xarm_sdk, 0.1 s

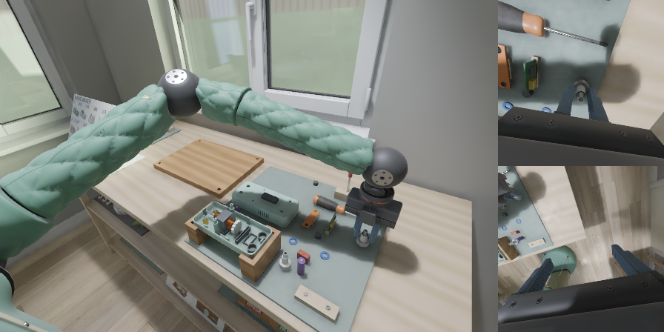R 564 -478 317, 0 0 -100, 0 -100 0, 110. L 758 -242 45, 0 0 -100, 9 -100 0, 25. Base. Camera 263 -335 553, 60 59 -54, 67 -74 -7
right.set_servo_cartesian([564.1, -478.4, 317.1, -179.9, 0.1, 0.0])
right.set_gripper_position(850)
left.set_servo_cartesian([758.4, -242.0, 44.8, 180.0, -0.1, 5.1])
left.set_gripper_position(195)
base.move(0.0, 0.0, 0.0)

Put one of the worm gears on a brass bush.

right.set_servo_cartesian([564.0, -478.4, 317.1, -179.8, 0.1, 0.0])
left.set_servo_cartesian([758.5, -241.9, 44.9, 179.9, -0.2, 5.1])
left.set_gripper_position(0)
